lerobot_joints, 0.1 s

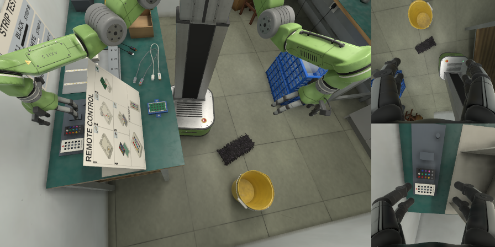R joints 44 25 31 43 137 124 -14, 466 -574 953, -1 0 -100, -29 96 1, 85, tips 18 -51 146, 18 51 147, -18 51 147, -18 -51 147. L joints 23 -25 79 60 61 -149 128, 432 342 1016, 0 0 -100, 0 -100 0, 126, tips 18 74 147, 18 -74 147, -18 -74 147, -18 74 147. Torso joints 819. Base. Camera 755 -135 1584, -40 7 -92, 0 100 8
{"right_j1.pos": 44.4, "right_j2.pos": 25.4, "right_j3.pos": 31.0, "right_j4.pos": 43.3, "right_j5.pos": 136.5, "right_j6.pos": 124.4, "right_j7.pos": -14.4, "right_grip.pos": 68, "right_thumb_x.pos": 18.4, "right_thumb_y.pos": -50.7, "right_thumb_z.pos": 146.4, "right_index_x.pos": 18.4, "right_index_y.pos": 50.7, "right_index_z.pos": 146.7, "right_middle_x.pos": -18.4, "right_middle_y.pos": 50.7, "right_middle_z.pos": 146.8, "right_ring_x.pos": -18.4, "right_ring_y.pos": -50.6, "right_ring_z.pos": 146.7, "left_j1.pos": 22.6, "left_j2.pos": -25.5, "left_j3.pos": 78.7, "left_j4.pos": 59.9, "left_j5.pos": 61.0, "left_j6.pos": -149.0, "left_j7.pos": 128.3, "left_grip.pos": 100, "left_thumb_x.pos": 18.4, "left_thumb_y.pos": 74.0, "left_thumb_z.pos": 146.6, "left_index_x.pos": 18.4, "left_index_y.pos": -74.1, "left_index_z.pos": 146.5, "left_middle_x.pos": -18.4, "left_middle_y.pos": -74.1, "left_middle_z.pos": 146.5, "left_ring_x.pos": -18.4, "left_ring_y.pos": 74.1, "left_ring_z.pos": 146.5, "t1.pos": 818.7, "forward.pos": 0.0, "left.pos": 0.0, "turn_left.pos": 0.0}

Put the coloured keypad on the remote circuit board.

{"right_j1.pos": 45.1, "right_j2.pos": 24.4, "right_j3.pos": 27.5, "right_j4.pos": 44.6, "right_j5.pos": 139.9, "right_j6.pos": 118.6, "right_j7.pos": -11.8, "right_grip.pos": 68, "right_thumb_x.pos": 18.4, "right_thumb_y.pos": -50.9, "right_thumb_z.pos": 146.4, "right_index_x.pos": 18.4, "right_index_y.pos": 51.0, "right_index_z.pos": 146.7, "right_middle_x.pos": -18.4, "right_middle_y.pos": 51.0, "right_middle_z.pos": 146.8, "right_ring_x.pos": -18.4, "right_ring_y.pos": -50.9, "right_ring_z.pos": 146.6, "left_j1.pos": 22.6, "left_j2.pos": -25.5, "left_j3.pos": 78.7, "left_j4.pos": 59.9, "left_j5.pos": 61.0, "left_j6.pos": -149.0, "left_j7.pos": 128.3, "left_grip.pos": 100, "left_thumb_x.pos": 18.4, "left_thumb_y.pos": 74.0, "left_thumb_z.pos": 146.6, "left_index_x.pos": 18.4, "left_index_y.pos": -74.1, "left_index_z.pos": 146.5, "left_middle_x.pos": -18.4, "left_middle_y.pos": -74.1, "left_middle_z.pos": 146.5, "left_ring_x.pos": -18.4, "left_ring_y.pos": 74.1, "left_ring_z.pos": 146.5, "t1.pos": 818.7, "forward.pos": 0.0, "left.pos": 0.0, "turn_left.pos": 0.0}
